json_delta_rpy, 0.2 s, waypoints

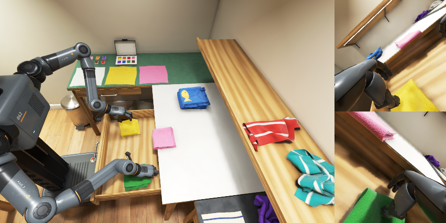R 644 -232 709, 3 0 -100, 100 -3 3, 50, tips 17 13 124, 27 80 125, 6 80 125, -13 41 67. L 518 127 801, 31 0 -95, -95 1 -31, 56, tips 17 -10 123, 27 -83 124, 6 -82 125, -13 -40 66. Base. Camera 656 -577 1721, 14 62 -77, 99 -15 5

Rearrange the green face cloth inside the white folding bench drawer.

{"right": {"position": {"x": 4.0, "y": -1.1, "z": 1.9}, "rotation": {"roll": -0.5, "pitch": -3.5, "yaw": 0.0}, "thumb": {"thumb_x": 0.1, "thumb_y": 0.3, "thumb_z": 0.0}, "index": {"index_x": 0.3, "index_y": 0.3, "index_z": -0.3}, "middle": {"middle_x": 0.0, "middle_y": -0.1, "middle_z": 0.0}, "ring": {"ring_x": 0.0, "ring_y": 0.0, "ring_z": 0.1}}, "left": {"position": {"x": 0.1, "y": 0.0, "z": -0.1}, "thumb": {"thumb_x": -0.1, "thumb_y": -0.4, "thumb_z": -0.3}, "index": {"index_x": -0.3, "index_y": -0.7, "index_z": -0.3}, "middle": {"middle_x": 0.0, "middle_y": 0.1, "middle_z": 0.0}, "ring": {"ring_x": -0.2, "ring_y": -0.3, "ring_z": -0.5}}}
